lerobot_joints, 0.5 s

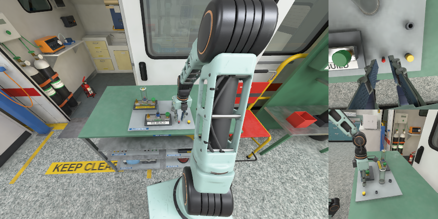R joints 15 22 3 117 -2 40 -10, 441 -88 61, 0 0 -100, 0 -100 0, 30. Torso joints 281. Camera -1 117 630, 69 -16 -71, -22 -98 0
{"j1.pos": 14.9, "j2.pos": 22.4, "j3.pos": 3.4, "j4.pos": 117.4, "j5.pos": -2.1, "j6.pos": 40.2, "j7.pos": -10.0, "grip.pos": 21, "t1.pos": 281.5}

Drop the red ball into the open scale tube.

{"j1.pos": 14.8, "j2.pos": 24.3, "j3.pos": 3.2, "j4.pos": 118.1, "j5.pos": -2.2, "j6.pos": 37.7, "j7.pos": -9.9, "grip.pos": 21, "t1.pos": 281.5}
